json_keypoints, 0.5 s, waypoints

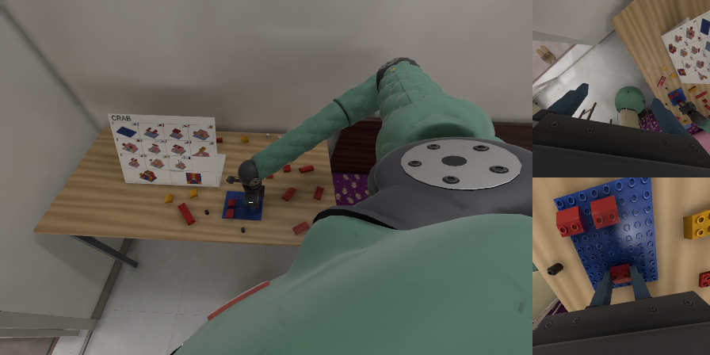R 490 -286 748, 0 0 -100, 73 -68 0, 30. L 733 323 1315, 0 0 -100, 0 -100 0, 110. Head -39 54. Camera 119 -46 1551, 45 -37 -82, -63 -78 1
{"right": {"points": [489.9, -286.4, 868.2, 471.3, -269.3, 748.3, 508.3, -303.4, 748.2]}, "left": {"points": [733.5, 323.1, 1434.9, 733.2, 258.2, 1314.8, 733.2, 388.2, 1314.9]}, "head": [-0.683, 0.949]}

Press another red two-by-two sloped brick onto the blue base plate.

{"right": {"points": [489.6, -288.0, 863.2, 482.1, -281.1, 743.2, 496.7, -294.7, 743.2]}, "left": {"points": [733.0, 323.1, 1435.1, 732.8, 258.3, 1315.0, 732.8, 388.3, 1315.2]}, "head": [-0.681, 0.949]}
